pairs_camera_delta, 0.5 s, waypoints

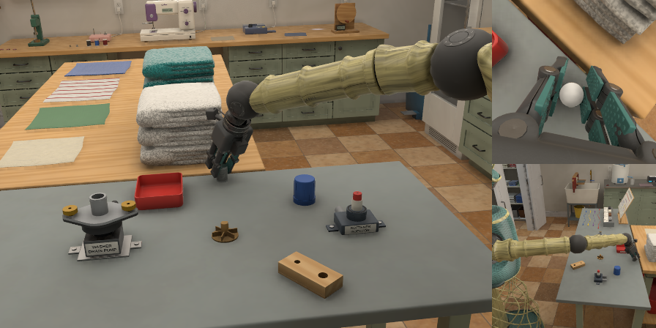R -68 1 1343, -29 62 73, 81 -24 53, 28. Base. Camera 563, -3 -92 -39

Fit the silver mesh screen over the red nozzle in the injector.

position x=+22 y=-38 z=-37 rotation rx=+0.1 ry=+0.7 rz=+0.3 grip=-10 | base forward=+0 left=+0 turn_left=+0.0
